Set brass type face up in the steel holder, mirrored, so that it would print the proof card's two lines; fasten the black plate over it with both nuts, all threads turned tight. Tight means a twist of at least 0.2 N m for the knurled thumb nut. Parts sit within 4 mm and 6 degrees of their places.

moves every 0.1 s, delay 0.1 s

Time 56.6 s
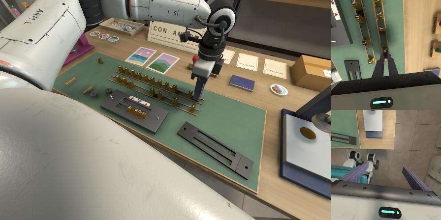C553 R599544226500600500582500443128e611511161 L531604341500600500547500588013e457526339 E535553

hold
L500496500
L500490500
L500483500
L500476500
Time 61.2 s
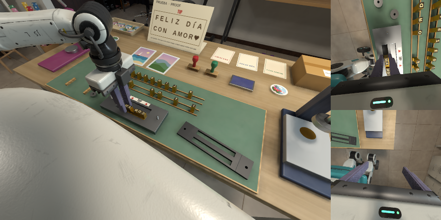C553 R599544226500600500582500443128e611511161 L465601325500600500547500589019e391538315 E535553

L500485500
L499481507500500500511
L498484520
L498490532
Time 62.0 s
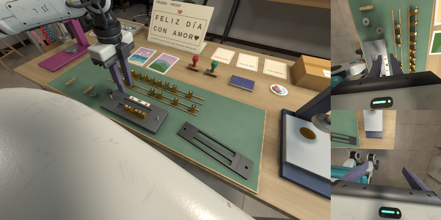C553 R599544226500600500582500443128e611511160 L464594345500600499547501589030e394535318 E535553

L497503535
L498505527
L499508517
L500507508
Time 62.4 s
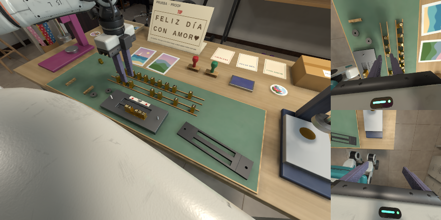C553 R599544226500600500582500443128e611511160 L463596360500600499547500588030e398534322 E535553

hold
L500501500
hold
hold
L500508500
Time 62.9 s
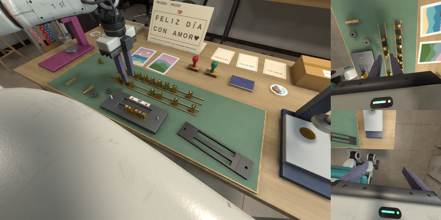C553 R599544226500600500582500443128e611511160 L463597360500600500547500589030e398534322 E535553

L500515500
L500517501
L499514501
L499508500
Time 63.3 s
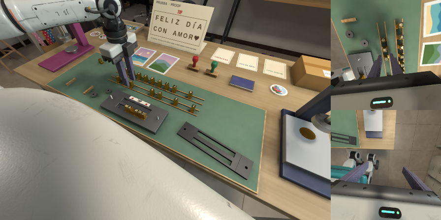C553 R599544226500600500582500443128e611511160 L462603361500600500547500589030e398535322 E535553

hold
hold
L501500500500500500478
hold
hold
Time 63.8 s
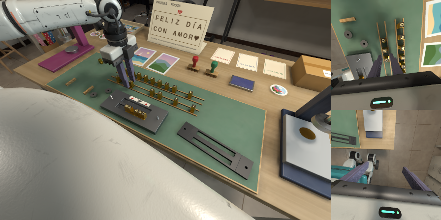C553 R599544226500600500582500443128e611511160 L462604360500600500547500588030e398535322 E535553

hold
hold
hold
L500499500500500500495
L500494500
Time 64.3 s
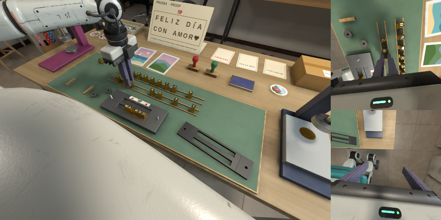C553 R599544226500600500582500443128e611511160 L463604360500600500547500589013e398535322 E535553

L500486500
L500479500
L500474498
L499475488
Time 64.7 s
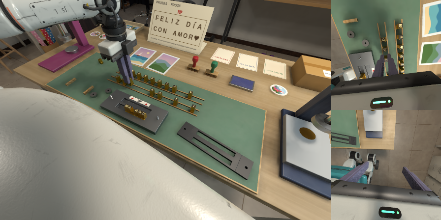C553 R599544226500600500582500443128e611511160 L462597360500600500546500589013e398534322 E535553

L499479476
L498487463
L498495454
L498499451
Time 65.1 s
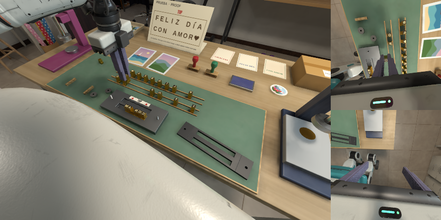C553 R599544226500600500582500443128e611511160 L462590348500600501547499589013e393536317 E535553

L498501454
L499505462
L499510472
L499514485
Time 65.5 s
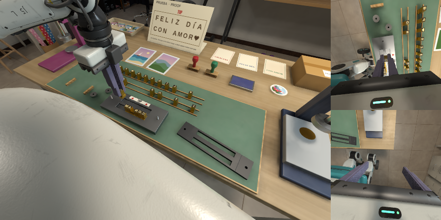C553 R599544226500600500582500443128e611511161 L461590331500600501547499588013e390538314 E535553

L500516495
L500514500
L500510500
L500505500
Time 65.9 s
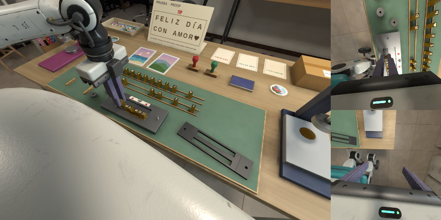C553 R599544226500600500582500443128e611511160 L461597328500600500547500589013e388539312 E535553

hold
hold
hold
L500502499
L501504498
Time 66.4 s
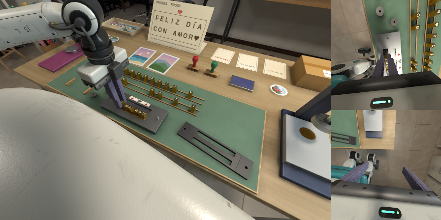C553 R599544226500600500582500443128e611511160 L461598328500600500547500589013e388539312 E535553

L501504500
L502502503
L501504502
L500506499
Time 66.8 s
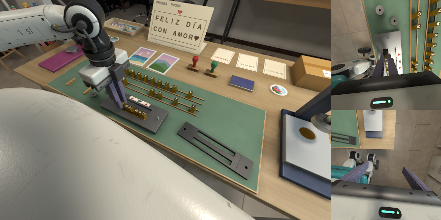C553 R599544226500600500582500443128e611511161 L462600328500600500547500589013e388539312 E535553

L501505498
L502503498
hold
hold
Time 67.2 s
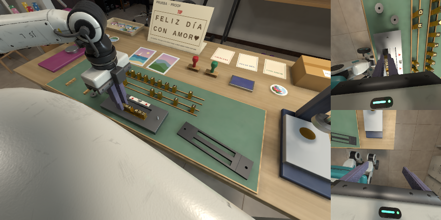C553 R599544226500600500582500443128e611511160 L462601327500600500546500589013e389539312 E535553

L501501499500500500510
L501501499500500500506
hold
hold
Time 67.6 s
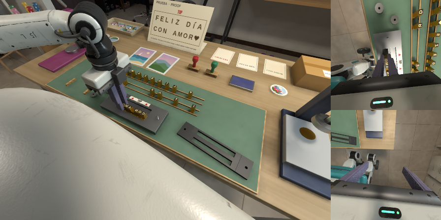C553 R599544226500600500582500443128e611511160 L462602327500600500546500589023e389539313 E535553

L500498500
L500489500
L500481502500497500511
L499482509500482500500
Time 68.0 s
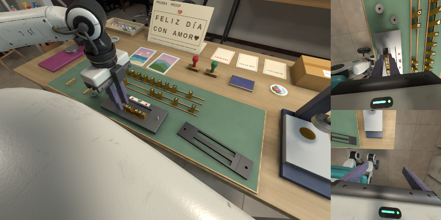C553 R599544226500600500582500443128e611511160 L462597327500600500545500589019e389539313 E535553

L498488517500467500500
L497494520499459500500
L498498519500457500500
L498499518500457500500
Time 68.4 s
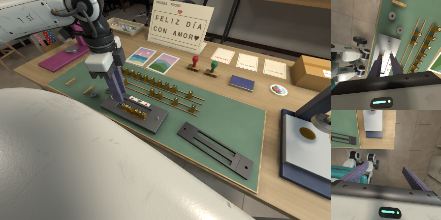C553 R599544226500600500582500443128e611511160 L461594335500600500490500599030e390538314 E535553

L498500517500457500500
L498500516501457500500
Re500500501 L498500515501457501500e502496502
L498500514500457500500e504495502
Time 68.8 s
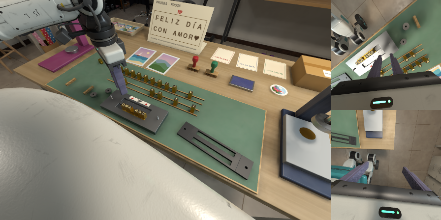C553 R599544226500600500582500443128e611511160 L460594342500600500431500572030e391537315 E535553

L499499515500457500500
L498501514500457500500
L498501514501457500500
L498500515501457500500
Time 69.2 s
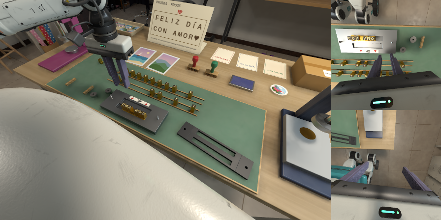C553 R599544226500600500582500443128e611511161 L460594348500600500401500515030e392536316 E535553

L498500516500457501500
L498500516500457500500
L498500516500457500500
L498501518501457500500
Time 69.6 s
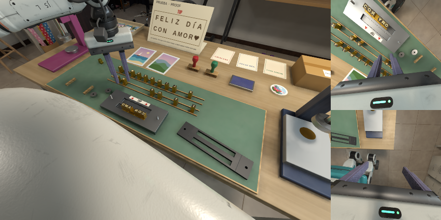C553 R598544226500600500582500443128e611511160 L459594355500600499412500452030e394536318 E535553

L498503519501458501500e507494505
L498506516500464500500
L499507512500473500500
L499506506500485500500
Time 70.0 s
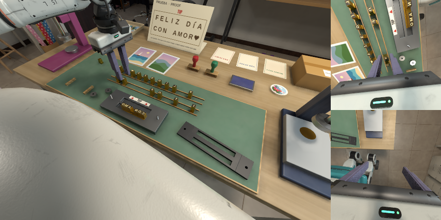C553 R598544226500600500582500443128e611511161 L458596362500600500450500414030e396534320 E535553

L500503502
hold
L500500500
L500501500
L500507500
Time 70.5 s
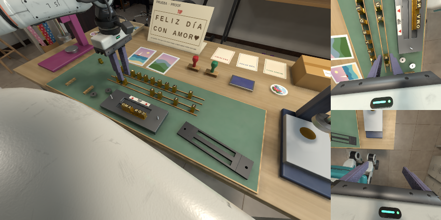C553 R599544226500600500582500443128e611511161 L458597363500600500453500412030e396534320 E535553

L500515500
L499517500
L499514500500500500477
L500508500
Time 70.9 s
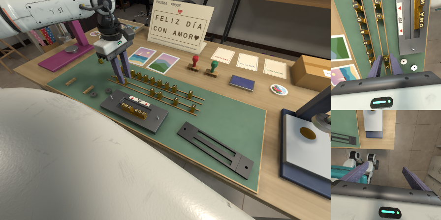C553 R599544226500600500582500443128e611511161 L458602363500600500453500412030e396535320 E535553

hold
hold
hold
hold
L500499500
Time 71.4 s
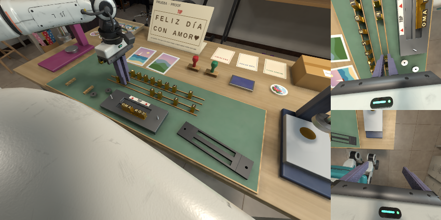C553 R599544226500600500582500443128e611511161 L458604363500600500453500412013e396536320 E535553

L500493500
L500486501
L500479500
L501475499500503500500
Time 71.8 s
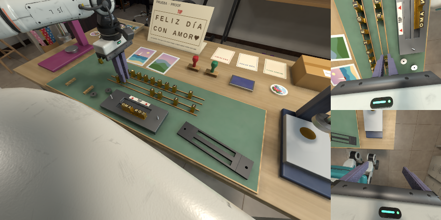C553 R599544226500600500582500443128e611511161 L458600363500600500453500412013e396535320 E535553

L501476494500517500500
L500482488500533501500
L500489485500540500500
L500494484500541500500
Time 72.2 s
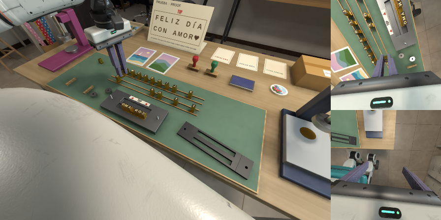C553 R599544226500600500582500443128e611511161 L458590359500600500422500438013e395534319 E535553

L500497484500541500500
L500498485500542500500
L500499485499542500500
L500500486499541500500
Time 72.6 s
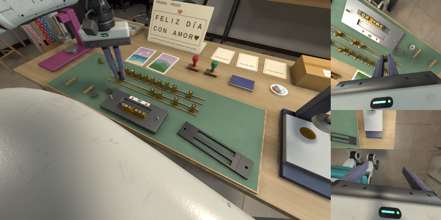C553 R599544226500600500582500443128e611511161 L458589353500600501401500489013e393536317 E535553

L500500486499541500500
L500500486500542500500
L500500486500542500500
L500500486500541500500
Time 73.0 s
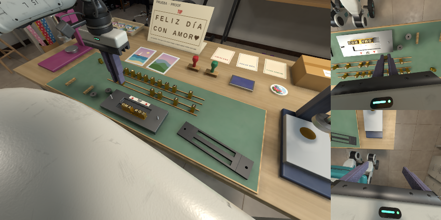C553 R599544226500600500582500443128e611511161 L458589346500600500413500550013e391537315 E535553

L500500486499541500500
L500500486499542500500
L501500486500542500500
L500500485500542500500
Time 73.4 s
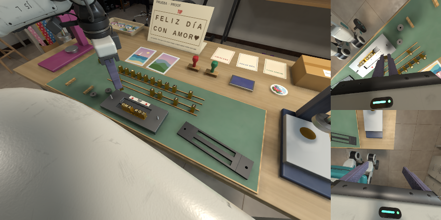C553 R599544226500600500582500443128e611511161 L458589340500600500459500591013e390538314 E535553

L500500484499541500500
L500501483499541500500
L500505482500540500500
L500509482500536500500
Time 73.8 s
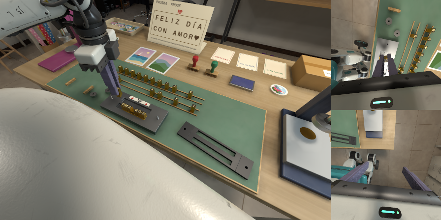C553 R599544226500600500582500443128e611511161 L458590333500600500521500598013e388538312 E535553

L500513489499522500500
L500516497499508500500
L500514500
L500509500
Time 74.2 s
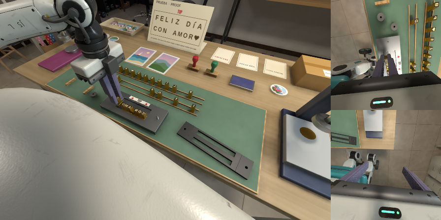C553 R599544226500600500582500443128e611511161 L458596329500600499547501588013e387540310 E535553

hold
L500501500
hold
hold
L500502499
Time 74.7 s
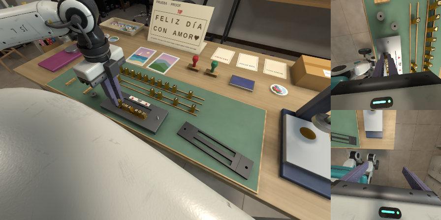C553 R599544226500600500582500443128e611511161 L458598329500600500547501588013e386540310 E535553

L500505499
L501504501
L502502502
L501504501
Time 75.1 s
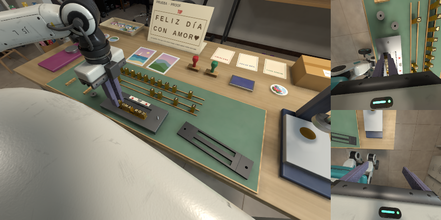C553 R599544226500600500582500443128e611511161 L458599329500600500547501588013e387540310 E535553

L500505499
L501504498501500499500
L502503498
L501502499500500500500
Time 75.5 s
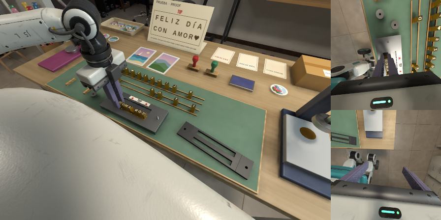C553 R599544226500600500582500443128e611511161 L459601329500600501547499589013e386540309 E535553

hold
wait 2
L501500499500500500510
L501500499500500500506
hold
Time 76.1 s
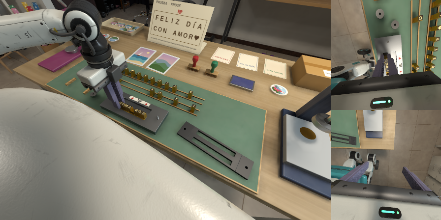C553 R599544226500600500582500443128e611511161 L459601329500600501547500589013e387540310 E535553

hold
hold
hold
L500495500
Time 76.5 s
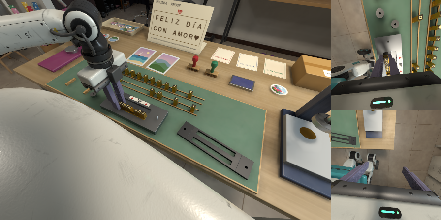C553 R599544226500600500582500443128e611511161 L459601329500600500547500588019e387540310 E535553

L500485500
L500480508500500500511
L501484522
L502491535
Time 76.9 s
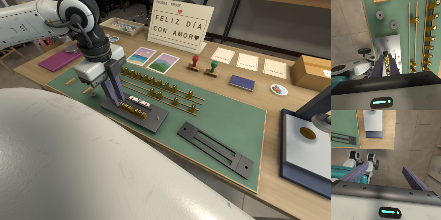C553 R599544226500600500582500443128e611511161 L459595331500600500547500589023e388539312 E535553

L503496543
L503499548
L503500550
L503500550
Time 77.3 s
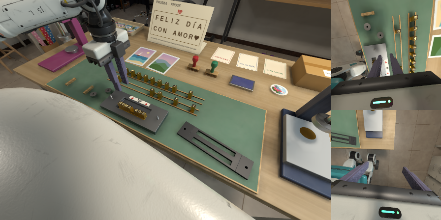C553 R599544226500600500582500443128e611511161 L460593350500600499547501588030e395537319 E535553

L503501549
L503501545e518493514
L502502539
L501504530
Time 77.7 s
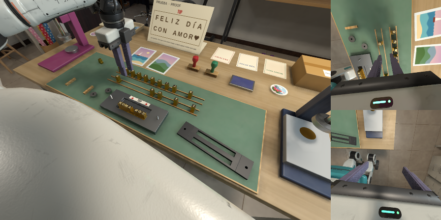C553 R599544226500600500582500443128e611511160 L461594368500600499547501588030e401536325 E535553

L501509519
L501508510
L500504504
hold
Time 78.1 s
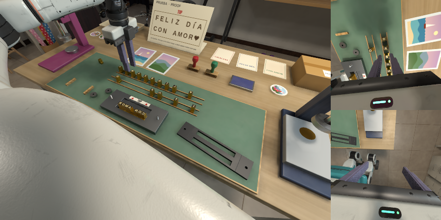C553 R599544226500600500582500443128e611511160 L462597378500600500547500588030e406536328 E535553

hold
hold
L500507500
L500515500
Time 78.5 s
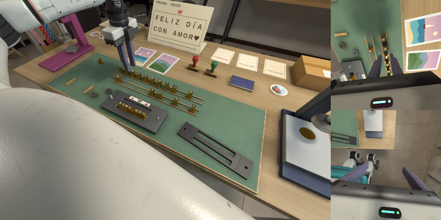C553 R599544226500600500582500443128e611511161 L462597378500600500547500588030e406536328 E535553

L500517500
L500514500
L500509500
hold
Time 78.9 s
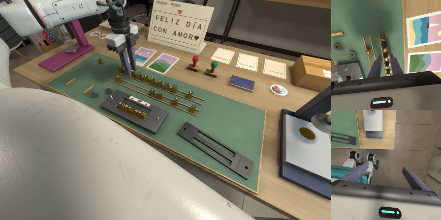C553 R599544226500600500582500443128e611511160 L462603378500600500547500588030e406537328 E535553

hold
L500499500500500500478
hold
hold
hold
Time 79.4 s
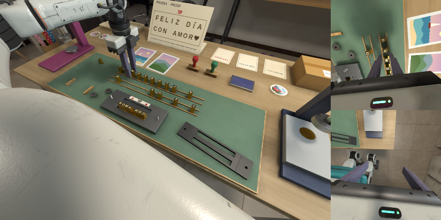C553 R599544226500600500582500443128e611511161 L462604378500600500547500588014e406537328 E535553

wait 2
L500499500500500500495
L500494500
L500486500
L500479500
